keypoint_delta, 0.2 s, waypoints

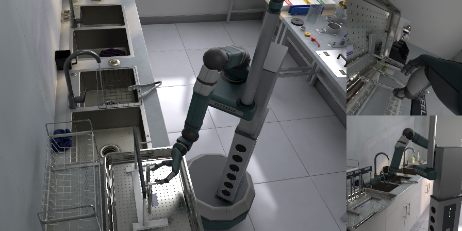R 5 1180 811, -89 34 -31, 30 -9 -95, 51, tips 15 14 124, 24 79 125, 7 80 125. Base. Camera 1376, 5 71 70, 100 -7 0

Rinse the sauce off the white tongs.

R521500558500500500496500508t500499500i500500500m500500500 B500500500
